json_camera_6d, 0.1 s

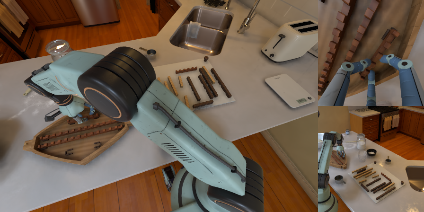R -363 56 618, 0 53 85, -27 -82 51, 29, tips 0 -8 146, 25 17 147, -25 16 147. Base. Camera 596, 0 -52 -86
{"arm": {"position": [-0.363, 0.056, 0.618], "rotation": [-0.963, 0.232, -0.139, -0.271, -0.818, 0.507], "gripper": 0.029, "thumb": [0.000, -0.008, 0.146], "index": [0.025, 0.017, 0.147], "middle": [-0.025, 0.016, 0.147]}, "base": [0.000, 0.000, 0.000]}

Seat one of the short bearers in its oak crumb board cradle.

{"arm": {"position": [-0.363, 0.055, 0.618], "rotation": [-0.963, 0.231, -0.139, -0.270, -0.818, 0.507], "gripper": 0.014, "thumb": [0.000, -0.004, 0.144], "index": [0.024, 0.014, 0.146], "middle": [-0.024, 0.013, 0.146]}, "base": [0.000, 0.000, 0.000]}
